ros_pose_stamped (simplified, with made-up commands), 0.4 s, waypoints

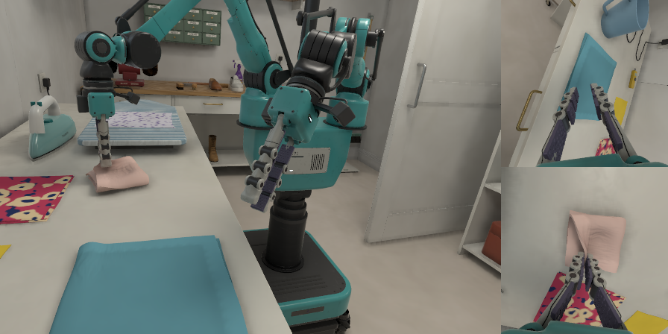R 324 -667 855, 5 1 -100, 97 25 5, 3. L 730 -410 939, 41 -49 -77, 50 -58 64, 26. Camera 1128 -553 1136, -89 29 -35, 28 96 8
right_pose: {position: {x: 0.3238, y: -0.6674, z: 0.8553}, orientation: {x: 0.614, y: 0.789, z: 0.019, w: 0.015}}
right_gripper: {position: 0.0026}
left_pose: {position: {x: 0.7298, y: -0.4097, z: 0.9386}, orientation: {x: 0.882, y: 0.324, z: 0.115, w: 0.322}}
left_gripper: {position: 0.0265}

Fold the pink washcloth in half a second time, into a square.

right_pose: {position: {x: 0.3189, y: -0.6812, z: 0.8419}, orientation: {x: 0.602, y: 0.794, z: 0.065, w: 0.054}}
right_gripper: {position: 0.0000}
left_pose: {position: {x: 0.7295, y: -0.4097, z: 0.9389}, orientation: {x: 0.882, y: 0.324, z: 0.115, w: 0.322}}
